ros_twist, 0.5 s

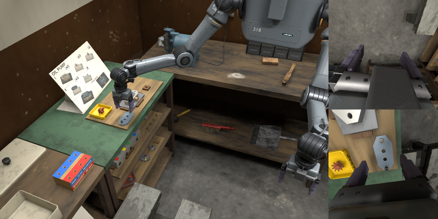R 456 -632 96, -1 0 -100, -15 99 0, 80. L 580 276 162, 0 0 -100, 0 -100 0, 94. Base. Camera 1337 219 1044, -65 -43 -63, -52 85 -5

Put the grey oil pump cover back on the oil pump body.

right_twist: {linear: {x: 0.012, y: 0.007, z: -0.061}, angular: {x: -0.01, y: 0.00, z: -0.02}}
right_gripper: {position: 0.080}
left_twist: {linear: {x: 0.000, y: 0.000, z: 0.000}, angular: {x: 0.00, y: 0.00, z: 0.00}}
left_gripper: {position: 0.094}
cmd_vel: {linear: {x: 0.000, y: 0.000}, angular: {z: 0.000}}
